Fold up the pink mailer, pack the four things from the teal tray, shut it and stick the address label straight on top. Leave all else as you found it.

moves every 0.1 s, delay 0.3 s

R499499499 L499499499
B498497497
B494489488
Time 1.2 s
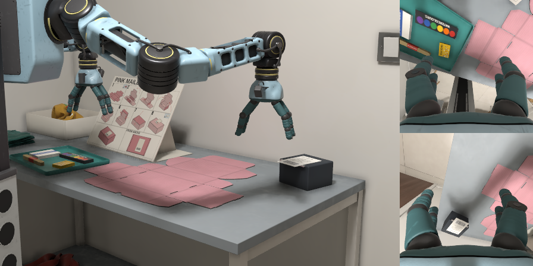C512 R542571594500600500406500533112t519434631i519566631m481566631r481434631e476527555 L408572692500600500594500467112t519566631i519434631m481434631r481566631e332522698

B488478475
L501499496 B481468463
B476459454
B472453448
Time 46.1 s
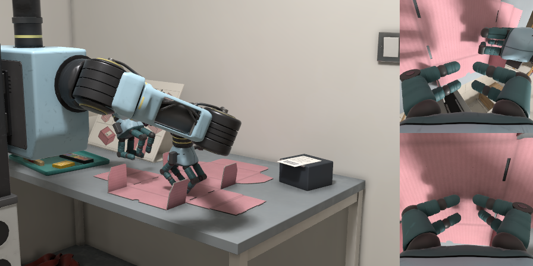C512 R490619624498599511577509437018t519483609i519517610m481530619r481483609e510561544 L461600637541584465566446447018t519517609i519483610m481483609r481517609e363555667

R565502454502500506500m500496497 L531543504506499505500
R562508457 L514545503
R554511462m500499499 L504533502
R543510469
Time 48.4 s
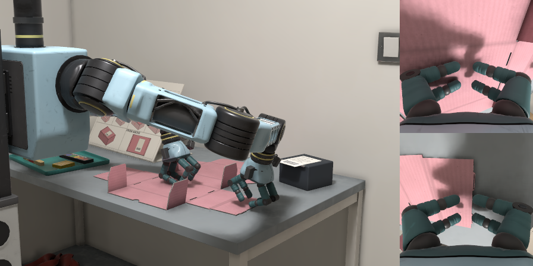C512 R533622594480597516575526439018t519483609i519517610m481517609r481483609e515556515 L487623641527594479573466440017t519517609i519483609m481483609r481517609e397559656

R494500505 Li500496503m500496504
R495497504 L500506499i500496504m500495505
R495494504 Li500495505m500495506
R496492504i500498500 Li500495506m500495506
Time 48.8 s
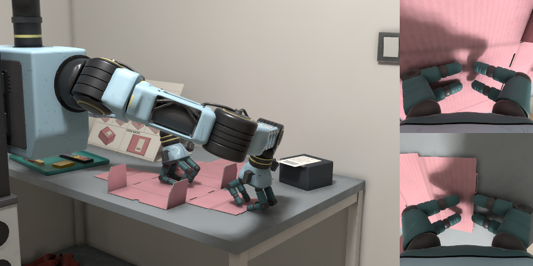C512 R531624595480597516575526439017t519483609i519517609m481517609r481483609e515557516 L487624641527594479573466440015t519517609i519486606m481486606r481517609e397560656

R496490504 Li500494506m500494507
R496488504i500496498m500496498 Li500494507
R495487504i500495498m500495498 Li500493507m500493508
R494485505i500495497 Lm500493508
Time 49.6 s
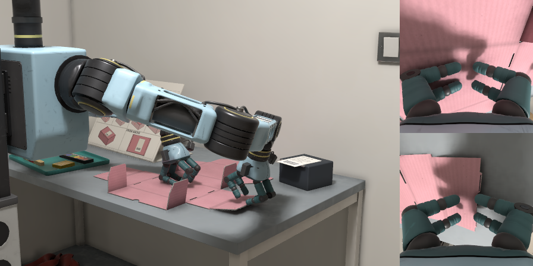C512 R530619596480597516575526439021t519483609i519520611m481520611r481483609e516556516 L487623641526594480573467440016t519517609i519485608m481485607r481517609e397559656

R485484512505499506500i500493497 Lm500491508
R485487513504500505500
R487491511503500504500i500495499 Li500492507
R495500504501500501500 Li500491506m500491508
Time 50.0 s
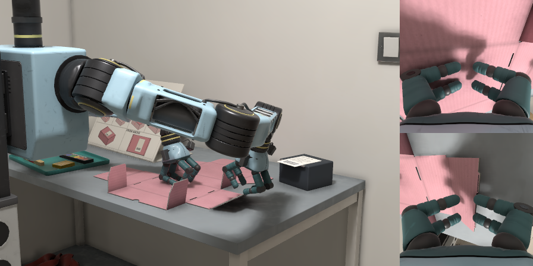C512 R528612598476595520574531440019t519483609i519518609m481518609r481483609e516554515 L487623641526594480573467440016t519517609i519484609m481485608r481517609e397559656

R504509497498500498500t500495500i500506502m500506503r500494500 Lm500490508
R510516492496500495500t500493500i500510503m500510504r500493500
R512520491495500494500i500512503m500512504
R513525490496500495500i500510503m500510504 Li500490506m500489508
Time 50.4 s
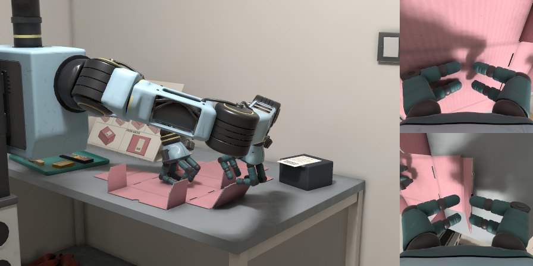C512 R525608600472593523572536441012t519483609i519512606m481512605r481483609e516554516 L487623641526594480573467440016t519517609i519485609m481485609r481517609e397559656

R513528490497500497500m500507502
R510528491498500498500i500502501m500502500
R505523496498500498500i500499500m500499499
R499515502 Li500490506m500488508
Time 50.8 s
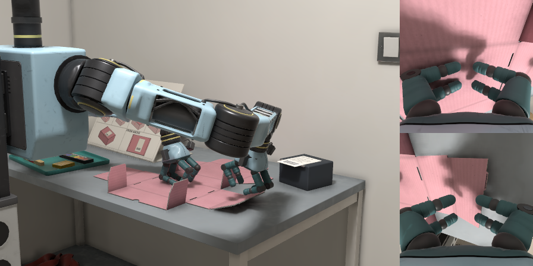C512 R529614597477595519574530440030t519476609i519523609m481523609r481477609e516555516 L487623641526594479573467440016t519517609i519484609m481484609r481517609e397559656

R494508505
R492503507 Li500489506
R491499507501500501500 Lm500488508
R492496507504500504500
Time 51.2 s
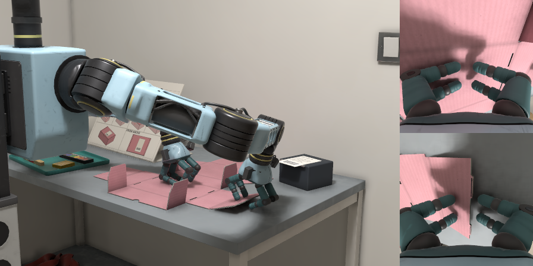C512 R531622595479596517575527439032t519476609i519524609m481524609r481476609e515557516 L487623641526594480573467440017t519517609i519484609m481484609r481517609e397559656

R492492507506500507500t500505500i500495500m500495500r500505500 Lm500488508
R494488505509500511500
R496485504511500514500t500505500i500495500m500495500r500505500
R495481505513500516500t500505500i500495500m500495500r500505500
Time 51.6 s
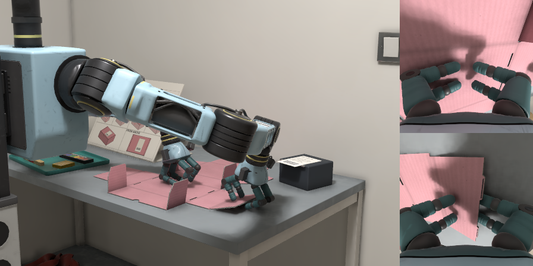C512 R529622597478596518574528439031t519476609i519524609m481524609r481476609e515557517 L487623641526594479573467440017t519517609i519483609m481484609r481517609e397559656

R492478507514500516500t500505500i500495500m500495500r500505500 Lm500488508
R493482507510500512500t500505500i500495500m500495500r500505500
R495490505506500507500t500505500i500495500m500495500r500505500
Rt500505500i500500499m500495500r500505500
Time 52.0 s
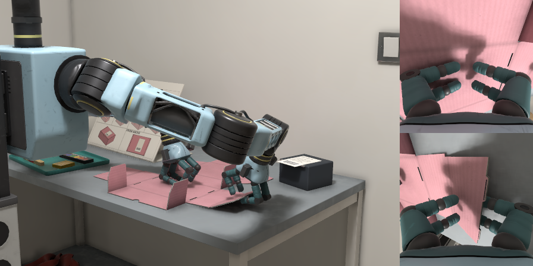C512 R526618599465589528569545444020t519482609i519518609m481519609r481482609e515558515 L487623641526594479573467440017t519517609i519483609m481483609r481517609e397559656

Rt500505500m500500499r500505500
Rt500505500m500501500r500505500
Rt500505500i500501500r500505500 Li500490507m500488509
Rt500504500r500505500
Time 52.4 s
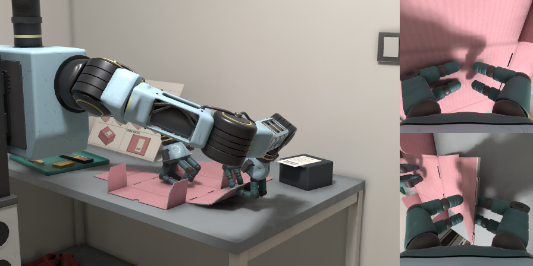C512 R525613601456582536564557448009t519489609i519514610m481513609r481488609e514558514 L487623641526594479573467440017t519517609i519483609m481483609r481517609e397559656

Rt500501498i500498499m500497498r500501498
Rt500503496i500492495m500491494r500505495 Lm500487509
Rt500506493i500486490m500485489r500510490
R500501501t500509492i500484487m500484486r500514487
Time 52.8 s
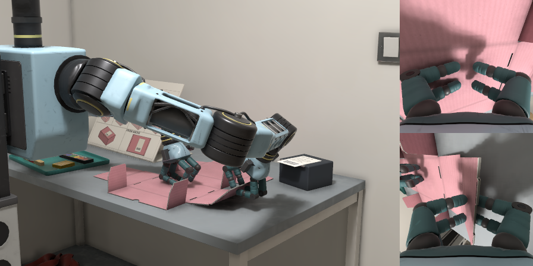C512 R524613601456582537563558448005t519495609i519516609m481515609r481493609e514558514 L487623641526594479573467440017t519517609i519483609m481483609r481517609e397559656

Ri500488491m500486489r500512490
hold
Rm500487490
Li500490506
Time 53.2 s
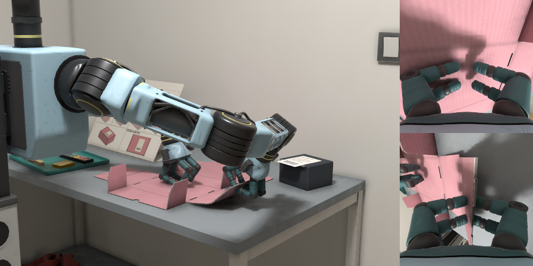C512 R524613601455582537564558449000t519496606i519510606m481510607r481496606e514558514 L487623641526594479573467440017t519517609i519483609m481483609r481517609e397559656

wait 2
R495486505496500495500e504490502
R489473510492500490500
R483463515488500485500
R478462519485500483500
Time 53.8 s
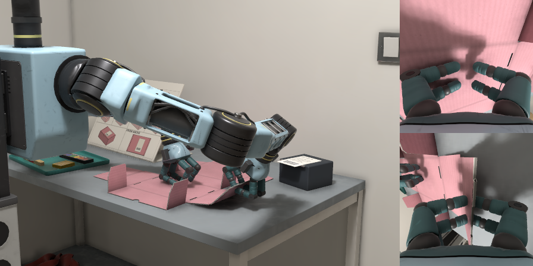C512 R524613601455582536564558449000t519496606i519510606m481510607r481496606e514558514 L487623641526594479573467440017t519517609i519483609m481483609r481517609e397559656

R474464522484500481500 Lm500487508
R470468525483501480500
R467474528483501479500
R465479530484501480500
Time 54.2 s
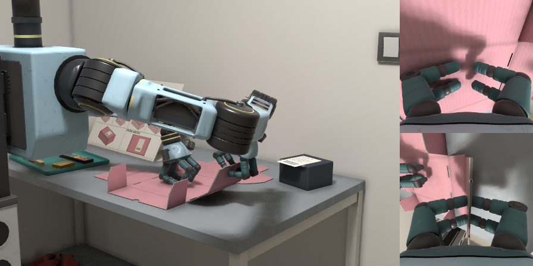C512 R519602605469592525572539442000t519497606i519510606m481509607r481496606e516553517 L487623641526594479573467440017t519517609i519483609m481483609r481517609e397559656

R463487531485500481500
R462493532487500483500
R463501531488500485500
R465506529491500488500i500490493m500488490r500512488
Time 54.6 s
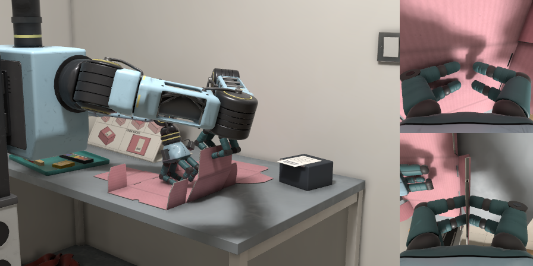C512 R509594614491599506577511437000t519496607i519509605m481509607r481496606e517549532 L487623641526594479573467440017t519517609i519483609m481483609r481517609e397559656

R474508522494500492500
R486507512
R503501498501500501500 Li500490505m500486508
R517496486504500505500
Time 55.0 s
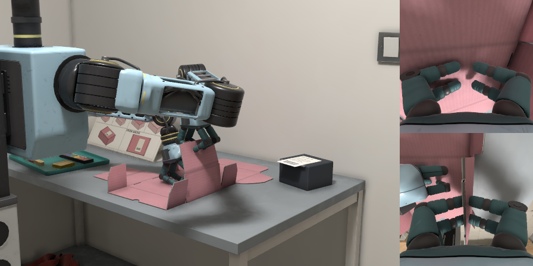C512 R497594623508599493577489437000t519496607i519509605m481509606r481496607e512547552 L487623641526594479573466440017t519517609i519483609m481483609r481517609e398559656

R529495477507500509500
R535497472508500511500
R536501471510500512500i500491495m500488492
R534505473510500512500t500506495i500493496m500491494r500509491
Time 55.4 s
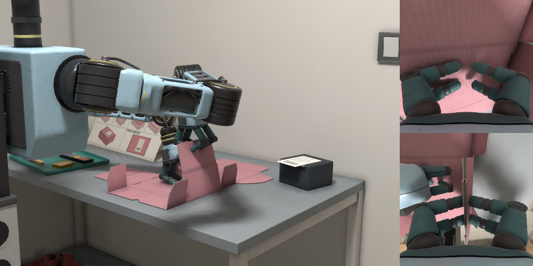C512 R498594622508599494577490437000t519496607i519509605m481509606r481496606e511546554 L487623641526594479573466440017t519517609i519483609m481483609r481517609e398559656

R524505481507500509500t500502498i500497498m500497498r500503497
Rt500499500i500501499m500501499r500499500
Rt500497500i500503499m500503499r500497500
Rt500495500i500504499m500504499r500495500
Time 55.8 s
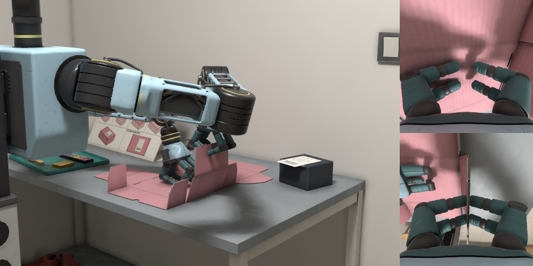C512 R509594614495600505578507437000t519496607i519510606m481510607r481496606e516548538 L487623641526594479573467440018t519517609i519483609m481483609r481517609e397559656

Rt500488501i500509501m500509501r500489501
Ri500509503m500508502
Rt500494501
Rt500498501i500502502r500497501
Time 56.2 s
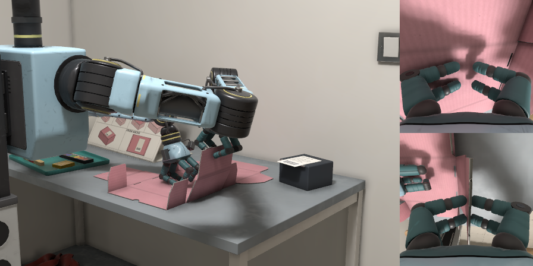C512 R511594612492599507577510438005t519492607i519514606m481513606r481492607e517548533 L487623641526594479573466440018t519517609i519483609m481483609r481517609e398559656

Ri500497501m500501501
Ri500496501 Lm500487509
Li500491506
Rm500497500
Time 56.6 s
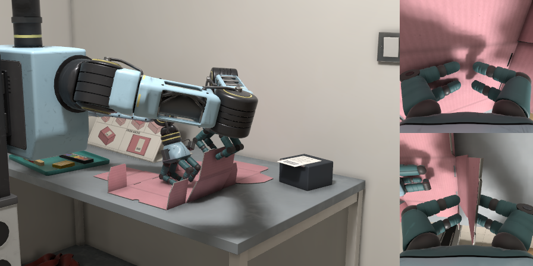C512 R511594612492599506577510437021t519483609i519521609m481520608r481484608e517548533 L488623641526594479573467440018t519517609i519483609m481483609r481517609e398559656

Rm500496500
hold
R501492500t500496500i500504499m500502500r500496500
R503478498
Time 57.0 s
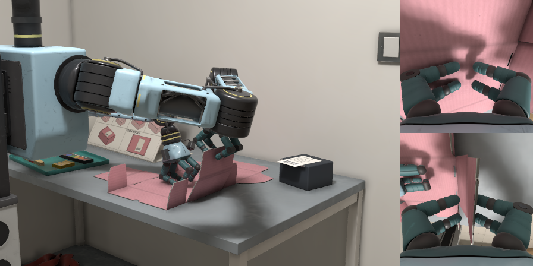C512 R511594612492599506577510437018t519483609i519517609m481519609r481484609e517548533 L487623641526594479573467440018t519517609i519483609m481483609r481517609e398559656

R499472494501500499500i500503500
R489479488502500497500
R476496480502501494500m500501500 Li500491506
R462515473503501492500
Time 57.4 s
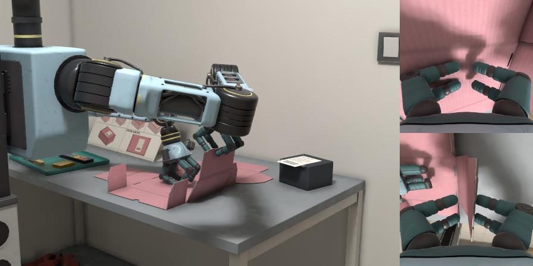C512 R511591612492599507577510437024t519480609i519520609m481520609r481481609e517547533 L487623641526594479573467440018t519517609i519483609m481483609r481517609e398559656

R453528468504501490500
R448534466505500489500
R451535469505500490500t500501499i500498499m500498499r500502499
R460534476504500493500t500503498i500495497m500496498r500504498
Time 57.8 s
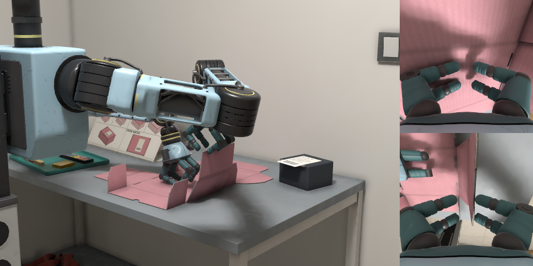C512 R504590605500600510577507437025t519479609i519521609m481521609r481480609e518546527 L487623641526594479573467440018t519517609i519483609m481483609r481517609e397559656

R473532485502500495500t500505498i500493496m500493497r500507497
R484531494t500500501i500500501m500500501r500499501
R492531501500500499500
R498531505
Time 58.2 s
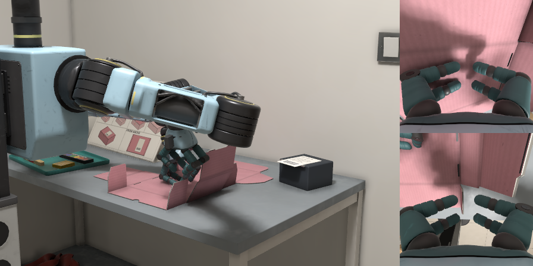C512 R490600596511598515578501437023t519480608i519519608m481520608r481481608e517551519 L487623641526594479573467440018t519517609i519483609m481483609r481517609e398559656

R499525506t500504501i500496501m500496501r500504501
R499516505t500505500 Li500492505
R498507504t500505500i500495500m500495500
R497502503t500505500i500495500m500495500r500505500
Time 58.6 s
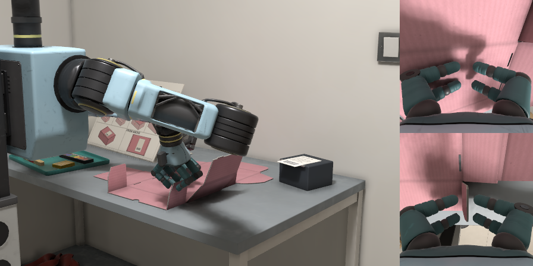C512 R486612595513598516578500437022t519481609i519519609m481519609r481481609e516555520 L487623641526594479573467440018t519517609i519483609m481483609r481517609e398559656

Rt500505500i500495500m500495500r500505500 Lm500486509
R497500503t500505500i500495500m500495500r500505500
Rt500505500i500495500m500495500r500505500
R498500502t500505500i500495500m500495500r500505500
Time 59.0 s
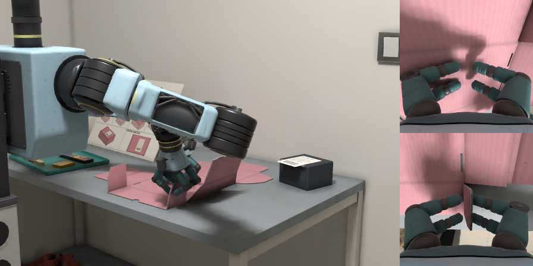C512 R486614596513598516578500437009t519487609i519513609m481513609r481487609e515557521 L487623641526594479573467440017t519517609i519483609m481483609r481517609e398559656

Rt500505500i500499500m500495500r500505500
Rt500502498i500496497m500497497r500503497
Rt500506494i500489491m500490491r500509492
Rt500509490i500483484m500484484r500515485
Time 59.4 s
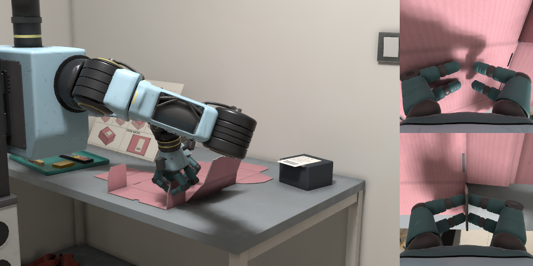C512 R485614597513598516578500437000t519493610i519508610m481508610r481492610e515557522 L487623641526594479573467440017t519517609i519483609m481483609r481517609e398559656

Rt500510490r500515485
R500499501499500501500r500515486
R501497502495500504500t500509492r500514487
R503495504490500508500
R505494507486500511500
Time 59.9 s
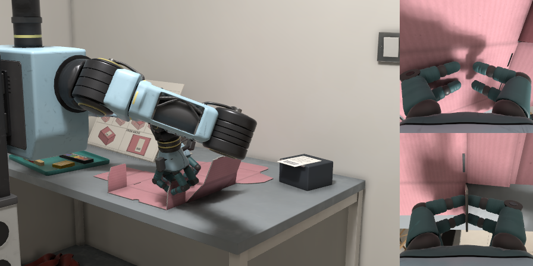C512 R485615597513598516578500437000t519494608i519507608m481506608r481494608e515557522 L487623641526594479573467440017t519517609i519483609m481483609r481517609e398559656

R506493508483500513500
R506493509482500515500
R507494510481500516500
R508494511481500516500
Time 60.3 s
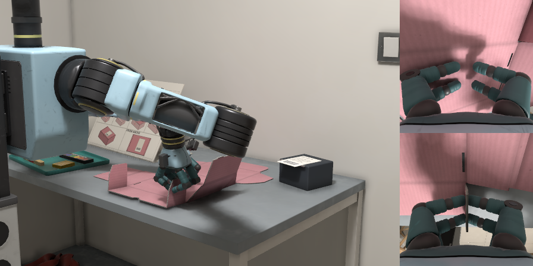C512 R486614597506600507578500437000t519494608i519507608m481506608r481494608e515557525 L487623641526594479573467440017t519517609i519483609m481483609r481517609e398559656

R508495511481500515500
R508496511482500515500e492498535
R508497511481500515500e491493536
R508498511481500515500e490489538
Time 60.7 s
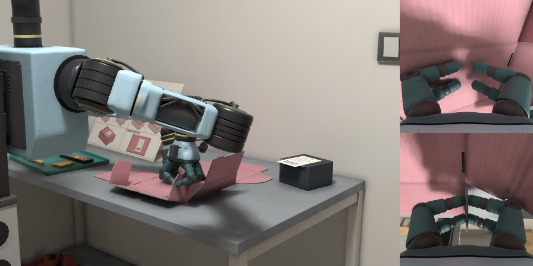C512 R488612599488598486578500437000t519494608i519507608m481506608r481494608e514557534 L487623641526594479573467440017t519517609i519483609m481483609r481517609e398559656

R508499511481500515500e487489541 Lm500485509
R508500511482500515500e483491541
R508500510485500513500t500506495i500490492m500490492r500510492e482493538
R505500507490500508500t500501499i500497498m500497498r500502498
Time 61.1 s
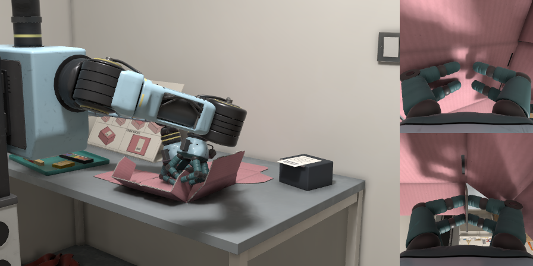C512 R489611602472589465578500437000t519494608i519506608m481506608r481494608e512555546 L487623641526594479573467440017t519517609i519483609m481483609r481517609e398559656

Rt500498500i500502500m500502500r500498500
R502500502t500497500i500503500m500504500r500497500
Rt500495499i500505499m500505499r500495499
Rt500494500i500506500m500506500r500495500
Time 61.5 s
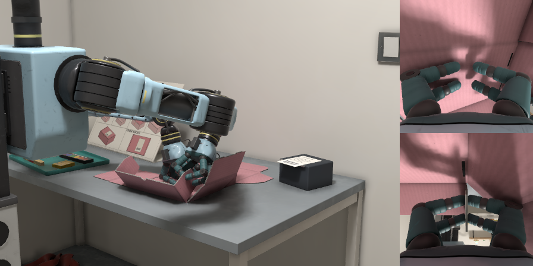C512 R491610604459576450578501437000t519493608i519507608m481507608r481493608e507553558 L487623641526594479573466440017t519517609i519483609m481483609r481517609e398559656

R500500500t500496501i500504501m500504501
Ri500502501m500502501r500498501
hold
hold
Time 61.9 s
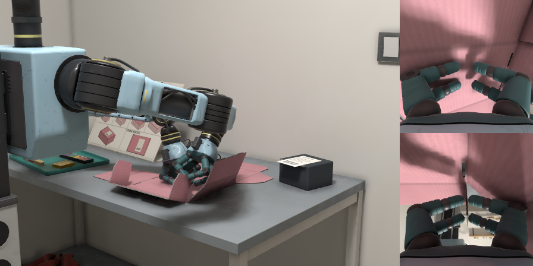C512 R492610605458575449578500437008t519488608i519512608m481512608r481488608e506553559 L487623641526594479573466440017t519517609i519483609m481483609r481517609e398559656

R497484496503511495500t500492500i500509500m500509500r500491500e516485481
R492469491506522490500t500490500i500510500m500510500r500490500e528476460
R482466489509533485500
R473473489511540482500
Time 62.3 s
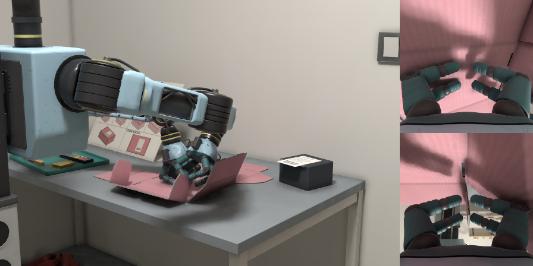C512 R492610605459576449577500437012t519486609i519514609m481514609r481486609e506553559 L487623641526594479573466440017t519517609i519483609m481483609r481517609e398559656

R465485492512544481500
R460493495512545481500 Lm500484509
R457500497513546481500
R456504499513545481500
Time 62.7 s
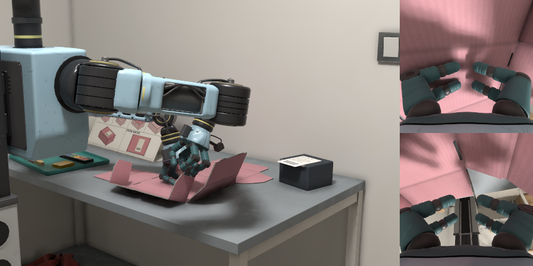C512 R486601602460588473550496413031t519476609i519523609m481523609r481477609e515546544 L487623641526594479573467440017t519517609i519483609m481483609r481517609e397559656

R458512502513545481500
R461521507513545481500
R464532512513544481500
R467538517514543482500
